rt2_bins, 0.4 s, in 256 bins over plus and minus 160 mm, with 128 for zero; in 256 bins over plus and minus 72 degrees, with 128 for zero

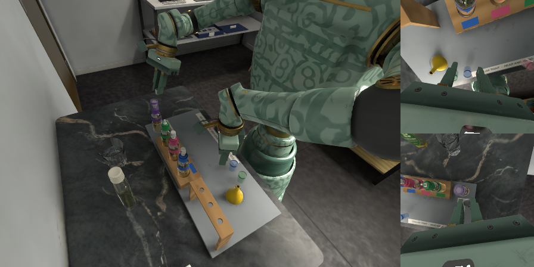R 478 -214 183, 35 13 -93, 36 -93 0, 15. L 384 88 106, 0 0 -100, -50 -87 0, 45. Base. Camera 645 370 607, -35 -57 -74, -88 47 6

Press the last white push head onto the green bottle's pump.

0 140 192 139 128 128 128 237 93 137 105 127 128 113 151 128 128 128
